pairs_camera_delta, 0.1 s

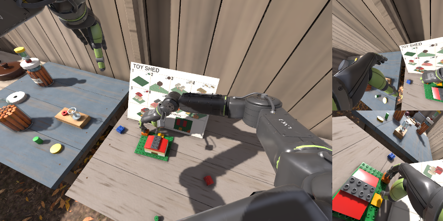R -76 100 713, 1 73 68, -96 -17 20, 46, tips 15 16 124, 24 77 126, 6 77 124, -10 40 66, -22 39 60. L -187 -161 424, 0 64 77, 26 74 -62, 96, tips 15 12 123, 21 -106 124, 4 -106 125, -13 -107 122, -28 -104 102. Base. Camera 653, 0 -64 -77

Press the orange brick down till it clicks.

R: position x=+7 y=+12 z=+7 rotation rx=+3.5 ry=+1.8 rz=-2.2 grip=+2 thumb thumb_x=+0 thumb_y=+0 thumb_z=+0 index index_x=+0 index_y=+1 index_z=+0 middle middle_x=+0 middle_y=+2 middle_z=+2 little little_x=+0 little_y=+0 little_z=+0 | L: position x=+0 y=+0 z=+0 rotation rx=+0.0 ry=+0.1 rz=-0.1 | base forward=+0 left=+0 turn_left=+0.0
